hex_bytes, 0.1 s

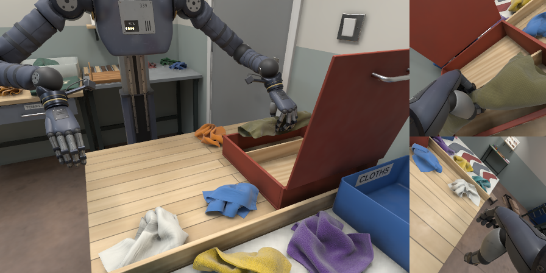R -351 371 598, 5 100 -7, 57 -8 -82, 74, tips 15 2 124, 21 91 126, 4 91 125, -12 92 122, -27 91 108. L 273 396 836, 0 100 0, -48 0 88, 7, tips 14 -30 125, 21 -50 125, 4 -53 125, -13 -67 121, -27 -68 110. Base. Camera 1304, 0 46 89, 100 -1 0

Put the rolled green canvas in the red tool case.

8008008008008008003AD8008008008008008008008008008008008008008008008127FE824800800800FFF800800800800800800800800800800800800800800800800800800
